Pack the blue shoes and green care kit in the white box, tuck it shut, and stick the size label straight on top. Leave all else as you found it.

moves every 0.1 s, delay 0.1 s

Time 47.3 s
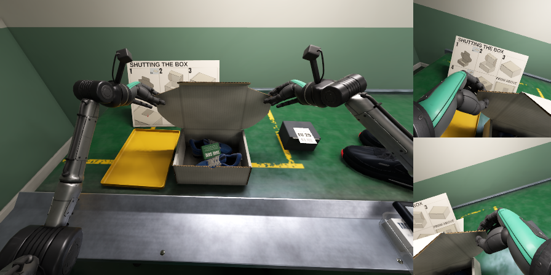C542 R551573375434565539551500586012t515534623i521561625m504562625r488563622l472565609e604572262 L460573379569564533543500410014t515467624i521438625m504438625r488437622l472435609e424593272 E502535

Rt501510497i500495498m500498499 Lt500501500
Rt500496502i500503501m500500501
Rm500501501
Rt499490503
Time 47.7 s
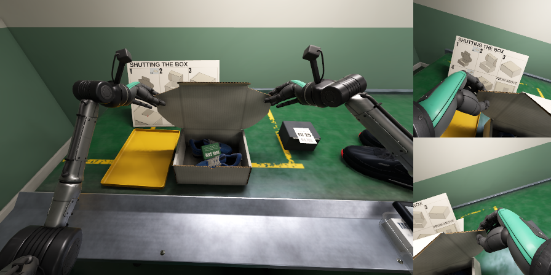C542 R551573375434565539551500586009t516537623i521559625m504562625r488563622l472565609e604572262 L460573379569564533543500410016t515469625i521438626m504438625r488437622l472435609e424593272 E502535

Rt500496500
Rt500506500i500495500m500495500r500495500l500495500 Lt500494500i500506500m500505500r500506500l500505500
hold
Rt500506500i500494500m500494500r500495500l501495500 Lt500494500i500506500m500505500r500501500l500505500
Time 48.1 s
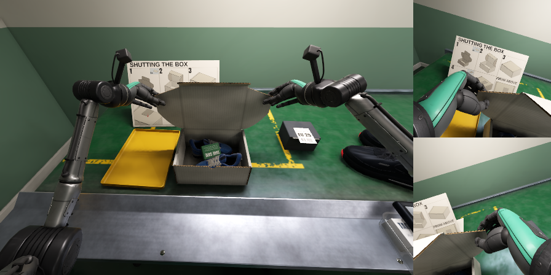C542 R551573375434565539551500586012t515533625i521560626m504560626r488561622l472562609e604572262 L460573379569564533543500410012t515467625i521440626m504440625r488439622l472437609e424593272 E502535

Rt500506500i500494500m500494500r500500499l501495500 Lt500499500i500506500m500505500l501505500
Rt500501500i500494500m500499500l500495500 Lt500500499i500506500m500505500l500505500
Rt500503499i500498499m500498499r500499500l500494500 Lt500498499m500501500r500502499l500506500
Rt501511496i500496498m500496498r500499500l500495500 Lt501488497i500504498m500501499l500506500
